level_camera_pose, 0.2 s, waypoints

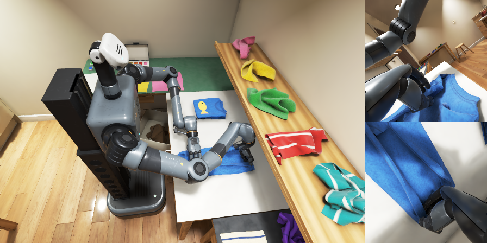R 415 882 452, 42 64 -65, -8 74 67, 15, tips 17 31 123, 25 62 124, 6 62 125, -14 62 121. L 98 882 445, 8 87 -48, -15 49 86, 19, tips 17 -29 123, 25 -64 125, 6 -64 125, -14 -64 121. Base. Camera 1721, 4 77 64, 100 -5 0
R604720363542564435492574567015t500500500i500500500m500500500r500500500 L524720361508587452485549586019t500500500i500500500m500500500r500500500 B500500500

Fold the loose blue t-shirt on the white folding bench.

R604721364543568440492569572015m500501500 L524720363507590456484544588018r500501500
